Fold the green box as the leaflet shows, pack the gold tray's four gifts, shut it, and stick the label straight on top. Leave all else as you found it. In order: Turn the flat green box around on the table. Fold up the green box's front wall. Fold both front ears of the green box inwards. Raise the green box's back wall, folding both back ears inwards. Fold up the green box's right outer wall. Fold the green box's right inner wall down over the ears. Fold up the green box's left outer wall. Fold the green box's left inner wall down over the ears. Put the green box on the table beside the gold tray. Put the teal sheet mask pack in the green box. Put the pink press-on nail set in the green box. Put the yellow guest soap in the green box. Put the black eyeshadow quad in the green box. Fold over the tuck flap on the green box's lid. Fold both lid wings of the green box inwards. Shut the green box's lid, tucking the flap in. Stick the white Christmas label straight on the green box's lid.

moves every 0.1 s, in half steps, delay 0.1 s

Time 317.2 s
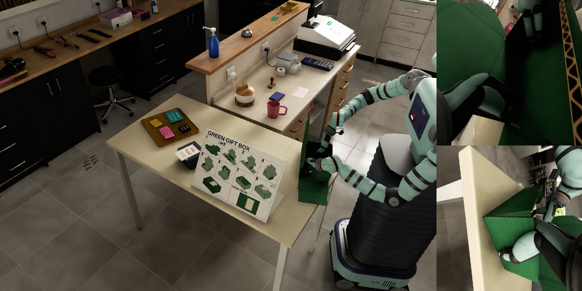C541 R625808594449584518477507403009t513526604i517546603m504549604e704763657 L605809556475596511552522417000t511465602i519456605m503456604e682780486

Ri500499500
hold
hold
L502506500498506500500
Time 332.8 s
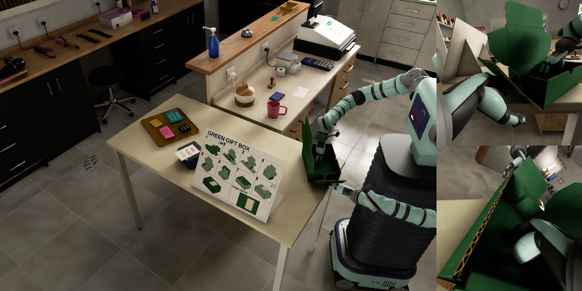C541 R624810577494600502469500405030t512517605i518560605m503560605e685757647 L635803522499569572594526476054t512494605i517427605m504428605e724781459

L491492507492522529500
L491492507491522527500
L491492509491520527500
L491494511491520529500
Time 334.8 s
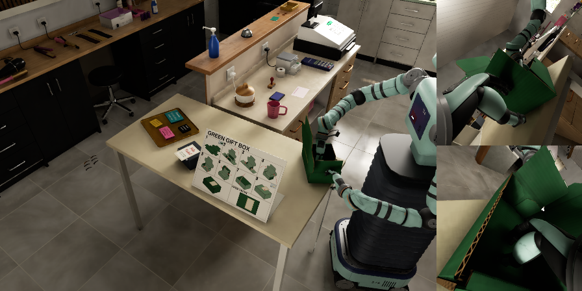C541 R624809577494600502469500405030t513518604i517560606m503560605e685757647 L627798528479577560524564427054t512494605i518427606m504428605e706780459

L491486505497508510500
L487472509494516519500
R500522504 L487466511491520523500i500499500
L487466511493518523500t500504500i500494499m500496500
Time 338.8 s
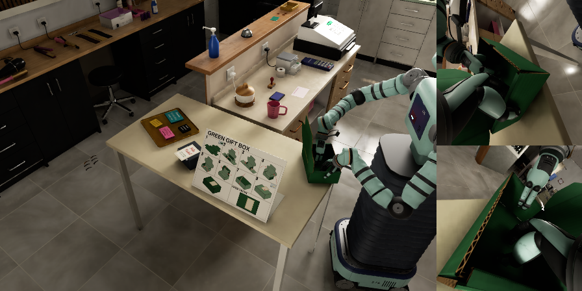C541 R624810577494600502469500405031t513518604i518561605m503561606e685757647 L623801542455588483502481402023t511478604i517442604m504442604e676772466

R502522502 L502506496507502507500t502489498i500506499m500502500
Lt503490498i500507499m500503500
L500502500
Lt503489497i500508498m500503499
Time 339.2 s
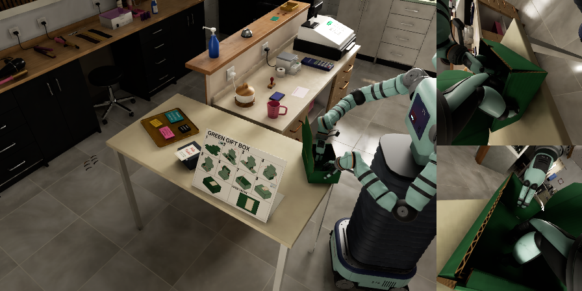C541 R624809577494600502469500405030t513518604i518561606m503561606e685757647 L623802541451586487502485401019t511475604i517443605m504445605e680773464

Ri501510501 L498504500502500496500
L498508500505500489500t502491498i500506499
L496512498506500483500t502492498i500505499m500501500
L494516497509500479500i500504499
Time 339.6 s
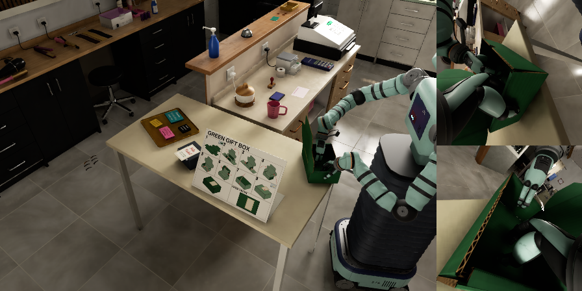C541 R624809577493600502469500405031t513518604i518561606m503561606e685757647 L623802541455589489501488401018t511476604i517444605m504445604e680773464

L494520497509498477500t503493498e496498504
L494522497509498475500t503493499i501503500e497500506
Ri501509501 L493524495509498475500m500501500
L493524495509498477500i501503500
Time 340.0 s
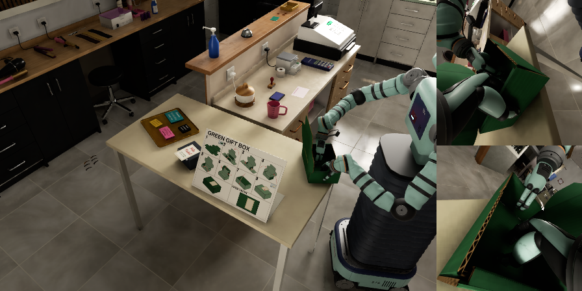C541 R624809577493600502469500405031t513518604i518562606m503561606e685757647 L623805541470595495501495400021t511478604i517443605m504444605e678772464

L493522495507498479500
Ri501508501 L495518495504500486500t502492498
L497516494501500494500
hold
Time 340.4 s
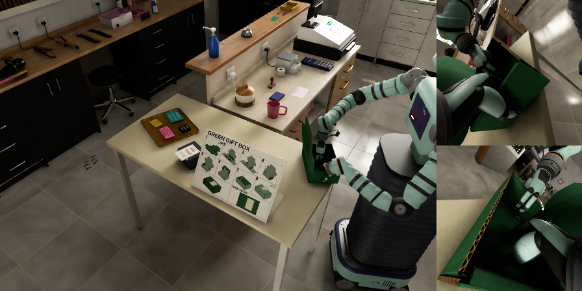C541 R624810577493600502469500405031t513518604i518562605m503561606e685757647 L623806542481598500501500400023t512478604i518443605m503443605e676771464

Ri501507501
Lt502490498i500506499m500504500
L497512494t503481495i499512497m500507499
L497512492t504471489i499518494m500511497
Rt500503500i500501501m500498500 L497512490i499519493
Rt500507499i500497500m500497499 Lt504472489i500518494m501511496
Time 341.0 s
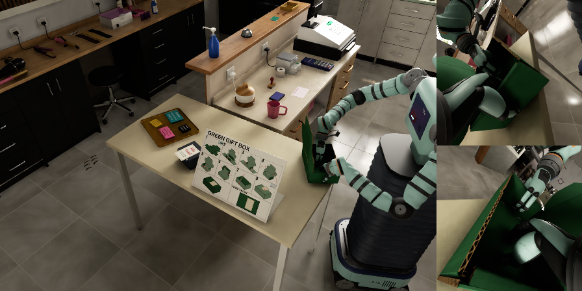C541 R624810577493600502469500405031t513518604i517562605m503561606e685757647 L623806541482598500501500400020t511476604i517444605m503443605e676770464

Rt501511498i500494499m500496499 L495510489
Rt501509498m500498499
Rt500503500i500496500 L497508490
Rt500498501i500498501m500501500
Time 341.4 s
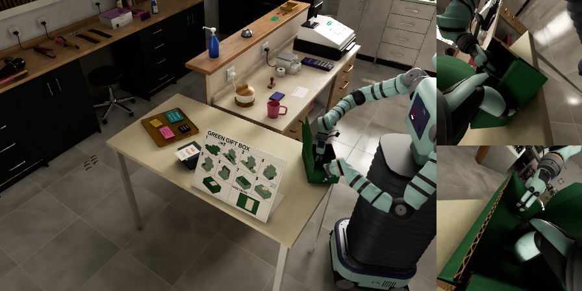C541 R624810576494600502469500405019t514527603i517559604m503558604e684757647 L623807540482598500501500400015t512472603i518445605m504444604e676770463

R501522508t499496501 L499506494t503479491i499517494
R501522508t499495501i501500501m500502501
Rt499494501 Lt503480491i499515495m500509498
hold
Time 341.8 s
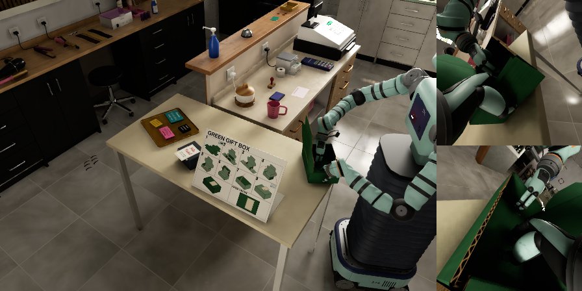C541 R624810576494600503469501405020t513526603i517558604m503559605e684757646 L623807539482598500501500400004t512467602i517451603m504449603e676770463

Ri500501501
Rt499495501 Lt503479491i500514494m500508497
L498504502500500502500
Rt500495501 L500506500500500514500
L504508500499500524500
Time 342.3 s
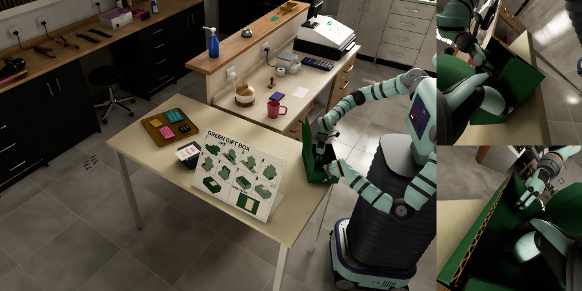C541 R624810576494600503469501405022t513524603i517559604m503559605e684757646 L623807539481598500501500400004t512467602i518451604m504450604e676770463

Rt500495501 L504510500499500528500
Ri501501501 L504512500499500528500
Rm500501500 L502512498499500528500
L502514498499502526500
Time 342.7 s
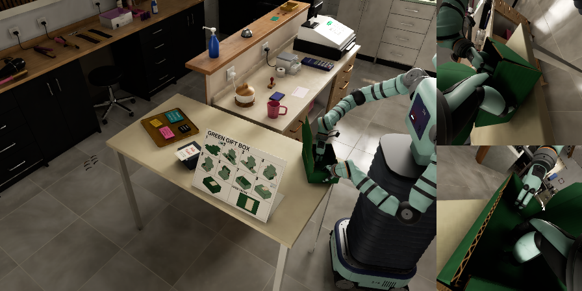C541 R624810576494600503469501405022t513524603i517559604m503559605e684757646 L623807539462592499502500400004t512467603i518452604m504450604e683774461

L502516498498502520500m500509496
L500518500494500513500
L500520500493500511500t505478489m500508496
L500522498495500511500
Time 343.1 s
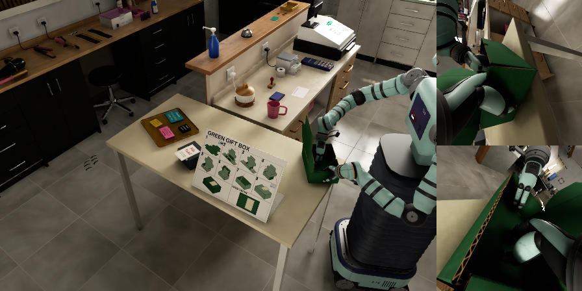C541 R624810576493600503469501405023t513524603i517559604m503560605e684757646 L623807539448586498502499400004t511467603i518452603m503450604e689776461

hold
L498520498497502506500
Le516510504
hold
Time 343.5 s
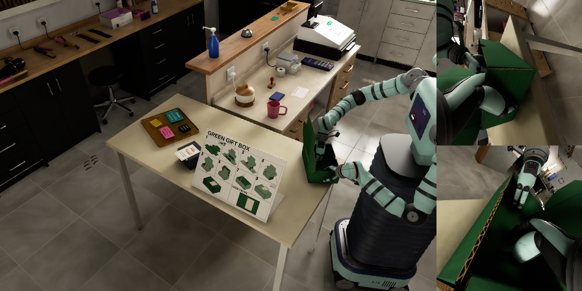C541 R624810576494600503469501405024t513523603i517559604m503560605e684757646 L623807539446584497502497400004t511467603i518452603m503450604e690777462

hold
L498520498
R501516506504498498500t499495501m500501500 Lt504479490i499512495m501507497
R503494508504494502500t499494501i500502501m500502500 L498520498500502504500t504481491i499511496m501506497
R505466507503488508500t499493501i500504502m500504501 Lt504482492
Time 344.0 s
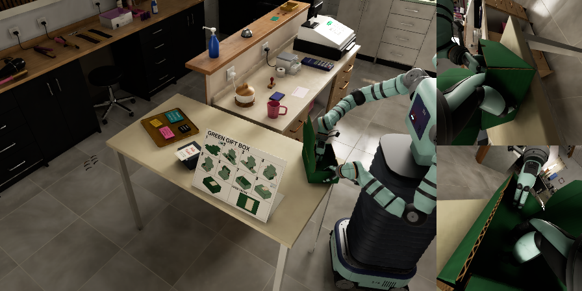C541 R624810576494600503470501405025t513522604i517560604m503560605e684757647 L623808539446584497502497400004t511467603i518452603m503450604e690778462

R506432503501484512500t500494500m500504500 L498518496500500504500i499510496
R507416505499482512500i500503500m500503500 Lt504482493m500505498
R505420511499484510500 L498516496502502504500t504483493i499509497
R499432522501486510500 L498516496502502502500
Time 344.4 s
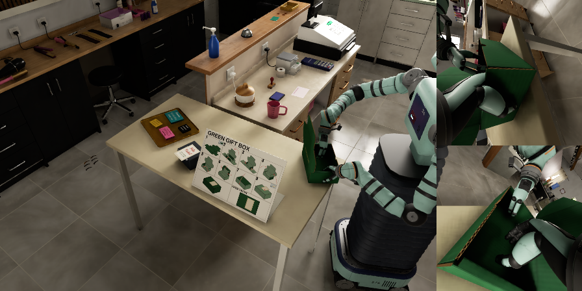C541 R625798578485599502480499402037t513515604i517564606m503564605e684752652 L623808539446584497502497400004t511468603i518452603m504450604e691778462

R496452538505486513500
R494476550506486515500
R494500550506488517500
R493520539504492515500t500504500i500496500m500496500
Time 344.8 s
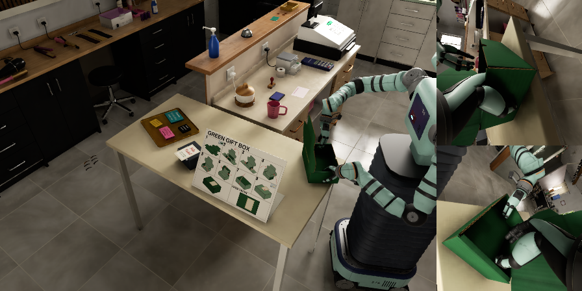C541 R624787586475597503491500400038t513514604i517565605m503565605e686745659 L623808539447585498502498400004t511468603i518452604m504450604e690778462

R493538521503496510500t500505500i500495500m500495500
R495552505501498506500t500505500i500495500m500495500
R496558500t500504500i500496500m500496500
R496556500m500499500
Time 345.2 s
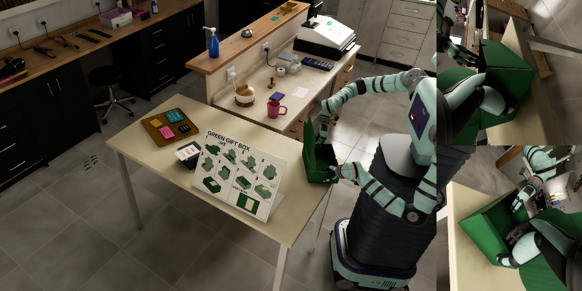C541 R623795592467594503495502400029t513518604i517560605m503560605e691749660 L623808539447585498502498400004t511468603i518452604m504450604e691778462

R496548500t500499500i501500500
R498536500t500502500i500498500m500499500
R498518500t501510498i500493498m500496499
Rt500500501i499500500m500500501
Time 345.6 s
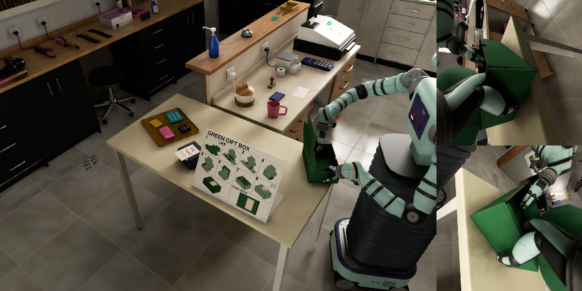C541 R622806592467594503495502400026t513520604i518558605m503559605e692755657 L623808539447585498502498400004t511468603i518452604m504450604e691778462

Rt500498500i500502500m500500501
Rt499500501i500499501m500497500
Rt500504500m500494499
Ri500496500
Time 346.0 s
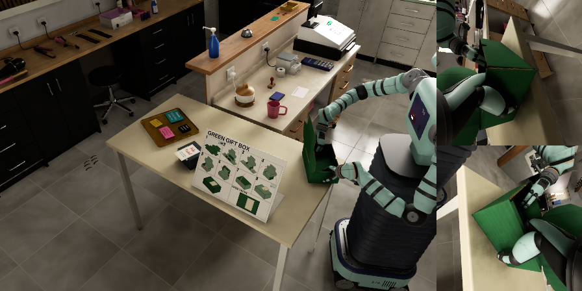C541 R622806592467594503495502400022t513522604i518557605m503557606e692755657 L623808539447585498502498400004t511468603i518452604m504450604e691778462

Rt500505500i500495500m500495500
Rt500504500i500495500m500496500
Rt500504500i500495500m500496500
Rt500504500i500495500m500501500
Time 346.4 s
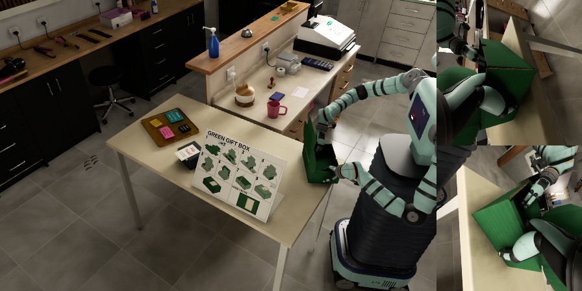C541 R622806592467594503495502400009t513528605i518550605m503550605e692755657 L623808539447585498502498400004t511468603i518452604m504450604e691778462

Rt500502500i500499500m500499500
Rt500509497i500494498m500497499
Rt501516493i499489495m500494497
Rt502521491i499486494m500493497
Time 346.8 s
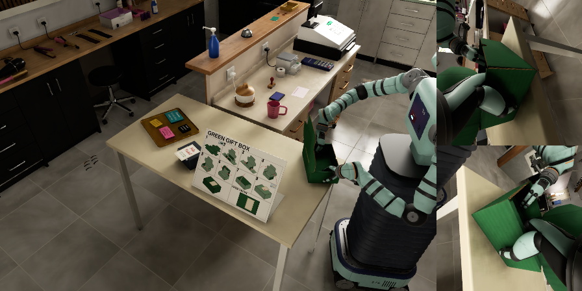C541 R622806592467594503495502400007t513530605i518549606m503549605e692755657 L623808539447585498502498400004t511468603i518452604m504450604e691778462

Rt502519492
Rm501493497
hold
Rt502520491
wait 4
R498498496
R496498496
hold
hold
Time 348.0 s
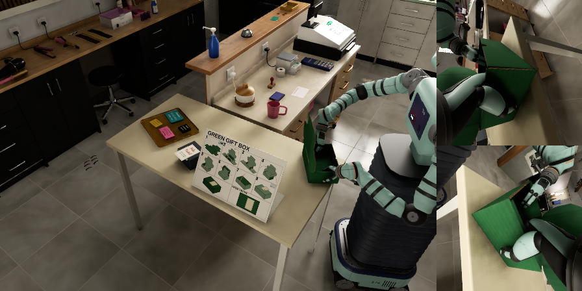C541 R622806592467594503495502400004t513531604i517547605m504548605e692755657 L623808539447585498501498400004t511468603i518452604m504450604e691777462

R498492496 L498510496
R498486496 L500502496
R500480498 L500488496
R500472498 L500476498
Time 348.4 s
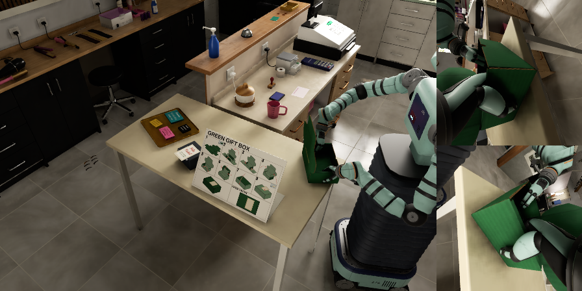C541 R622805592467594503495502400004t513531604i517547605m504548605e692754657 L623807539447585498501498400004t512468603i518451604m504450605e690777461

R504468498 L502466498t502487495i499508497m500504498
R510468499500504500500 L506460499500502502500t502490497i499506498m500503499
R524462499500510500500 L510456501500510502500
R536456500500514500500e520492520 L510454501500514502500
